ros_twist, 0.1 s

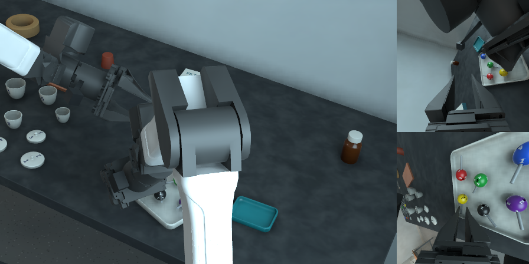R 452 -38 28, 37 49 -79, -49 -63 -61, 13. L 502 -19 145, 20 -92 -33, -49 19 -85, 38. Camera -386 -380 852, 76 22 -61, 34 -94 8

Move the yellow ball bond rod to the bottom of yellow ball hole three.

right_twist: {linear: {x: 0.000, y: 0.000, z: 0.000}, angular: {x: 0.00, y: 0.00, z: 0.00}}
right_gripper: {position: 0.000}
left_twist: {linear: {x: 0.000, y: 0.000, z: 0.000}, angular: {x: 0.00, y: 0.00, z: 0.00}}
left_gripper: {position: 0.038}
